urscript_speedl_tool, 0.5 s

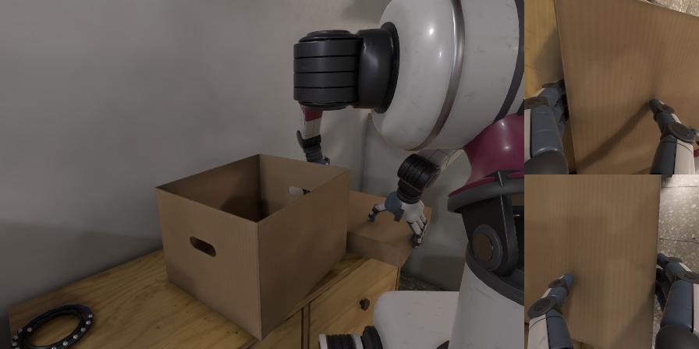R 374 435 808, 3 88 48, 81 26 -53, 116, tips 0 -66 145, 23 68 145, 0 68 145, -23 68 146. L 223 433 1054, 27 96 -12, 72 -28 -63, 116, tips 0 66 145, 23 -68 146, 0 -68 146, -23 -68 146. Camera 492, -1 31 95, 100 3 0

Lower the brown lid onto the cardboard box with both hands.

speedl(in_tool([0.022, -0.017, -0.016, 0.01, 0.00, -0.02]), a=5) # right
rq_move(45) # right
set_thumb([0.000, 0.004, 0.002]) # right
set_index([0.000, -0.002, 0.001]) # right
set_middle([0.000, -0.002, 0.002]) # right
set_ring([0.000, -0.002, 0.002]) # right
speedl(in_tool([0.003, 0.024, -0.020, 0.01, -0.01, -0.03]), a=5) # left
rq_move(48) # left
set_thumb([0.000, 0.000, 0.000]) # left
set_index([0.000, 0.010, 0.001]) # left
set_middle([0.000, 0.010, 0.002]) # left
set_ring([0.000, 0.009, 0.001]) # left
